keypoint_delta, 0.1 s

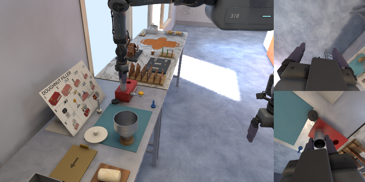R -93 673 1181, 0 100 0, -46 0 89, 41. L 474 556 542, 0 100 0, -100 0 5, 94. Base. Camera 827, 0 54 84, 100 0 0

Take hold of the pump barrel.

R500499503495500483509500520 L500500501 B500500500
